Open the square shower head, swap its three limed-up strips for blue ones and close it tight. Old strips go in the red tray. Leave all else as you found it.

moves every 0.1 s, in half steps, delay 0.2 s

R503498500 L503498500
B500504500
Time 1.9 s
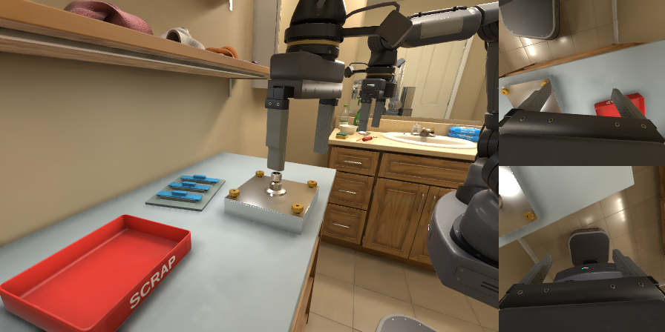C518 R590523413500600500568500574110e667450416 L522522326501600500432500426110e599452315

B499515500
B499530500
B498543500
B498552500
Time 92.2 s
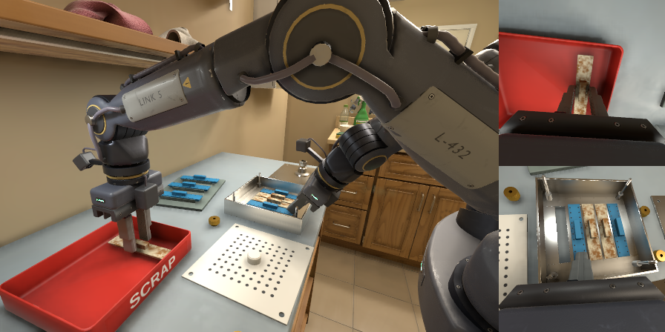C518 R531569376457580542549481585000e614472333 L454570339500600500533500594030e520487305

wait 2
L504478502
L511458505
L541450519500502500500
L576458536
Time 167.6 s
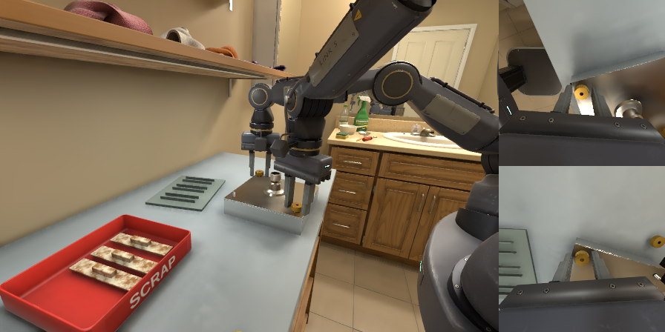C518 R513562415500600500599500515034e588493392 L532561361500600500417500557035e552456301

R504498499500380500500 L503498500500380500500
R504498499500380500500 L503498500500382500500
R503498500500378500500 L503498500500378500500
R502500499500380500500 L502500499500380500500
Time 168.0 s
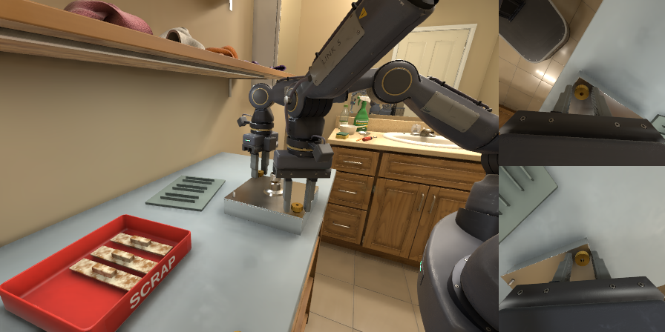C518 R513562415500600500550500587034e589492395 L531561361500600500404500471035e555455303

R502500499500380500500 L502498499500380500500
R504498499500378500500 L503498500500378500500
R504498499500380500500 L503498500500380500500
R502498499500380500500 L503498500500380500500
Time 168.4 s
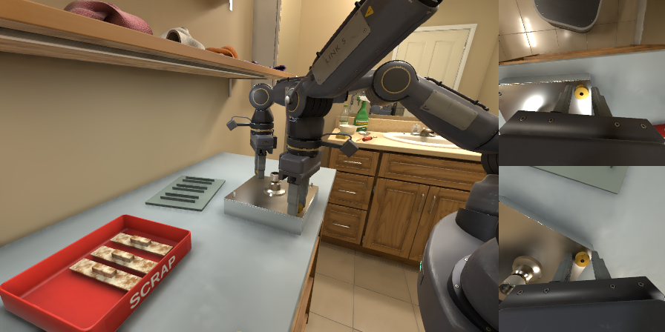C518 R513562415500600500464500593034e590493398 L531561361500600500463500407035e559453306

R503498500500382500500 L502500499500382500500
R503498500500378500500 L503500500500378500500
R503498500500380500500 L503498500500380500500
R502500499500382500500 L503498500502382499500
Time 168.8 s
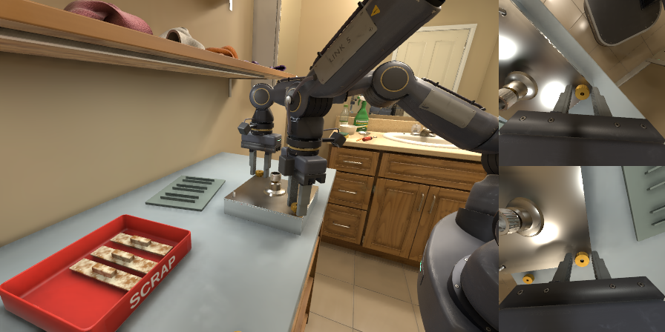C518 R513562415500600500404500529034e590494400 L532562361500600499550499413035e563452310

R503500500500382500485 L502498499500382500485
R503498500500380500500 L502498499500380500500
R502498499500388500500 L503498500501390502500
R502498499501428502500 L502500499500430500500
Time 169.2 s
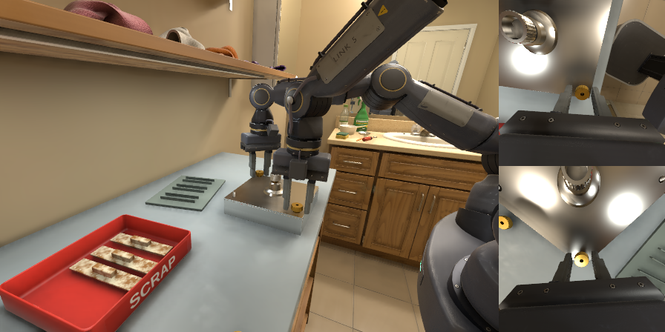C518 R513562415500600500417500444029e590495403 L531561361500600500599500484035e568451314

L502500499500476500500
hold
R502498499500500500500 L502500499500500500494
hold
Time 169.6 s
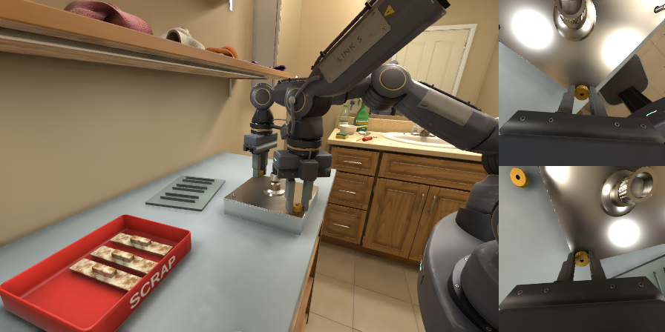C518 R513562415500600501439501421024e591495403 L532561361500600500599500516024e570451315

hold
R502498499500550500500 L502500499500550500500
R502500499500600500500 L502500499500600500500
R502500499500620500500 L502500499500620500500
R502500499500618500500 L502500499501620502500
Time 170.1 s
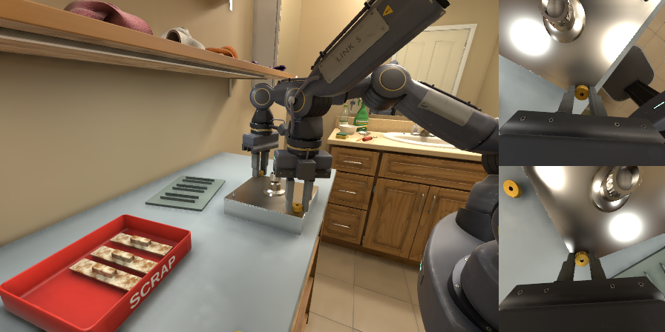C518 R513562415500600500415500448024e590495402 L532561361500600500598500479024e567451313

R502500499500622500500 L502500499501622502500
R502500499501618502500 L502500499500618503500
R503500498501620502500 L500500500500620503500
R503500498500618500500 L500500500500618500500
